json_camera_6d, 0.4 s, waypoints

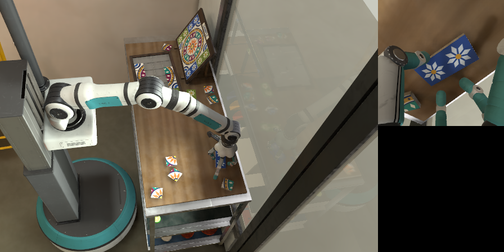R 162 156 1703, -8 55 83, 100 8 5, 64, tips 0 -40 147, 113 -37 129, 23 32 146, -23 32 146, -113 -37 129. Base. Camera 1539, 9 -55 -83
{"arm": {"position": [0.162, 0.156, 1.703], "rotation": [0.041, -0.833, 0.551, 0.996, 0.081, 0.048], "gripper": 0.064, "thumb": [0.000, -0.040, 0.147], "index": [0.113, -0.037, 0.129], "middle": [0.023, 0.032, 0.146], "ring": [-0.023, 0.032, 0.146], "little": [-0.113, -0.037, 0.129]}, "base": [0.000, 0.000, 0.000]}

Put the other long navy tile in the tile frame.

{"arm": {"position": [0.160, 0.170, 1.721], "rotation": [0.041, -0.834, 0.551, 0.996, 0.081, 0.048], "gripper": 0.053, "thumb": [0.000, -0.033, 0.147], "index": [0.113, -0.037, 0.129], "middle": [0.020, 0.028, 0.146], "ring": [-0.021, 0.029, 0.146], "little": [-0.113, -0.037, 0.129]}, "base": [0.000, 0.000, 0.000]}
